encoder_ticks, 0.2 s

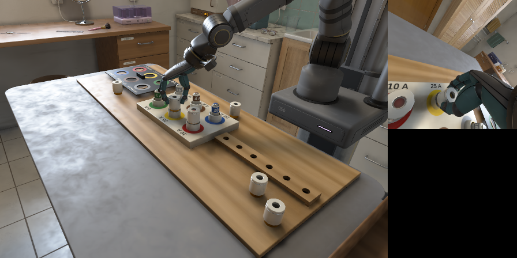R joints -21 30 -43 102 6 23 28, 541 -159 83, 0 3 -100, 72 -70 -2, 26, tips 13 19 104, 20 58 105, 5 59 105. Torso joints 498. Base. Camera 938 408 408, -55 -66 -52, -78 62 4
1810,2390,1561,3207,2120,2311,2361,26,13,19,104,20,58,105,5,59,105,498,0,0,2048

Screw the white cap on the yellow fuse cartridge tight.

1659,2613,1350,3047,2165,2598,2779,12,14,37,99,18,47,102,5,49,102,498,0,0,2048
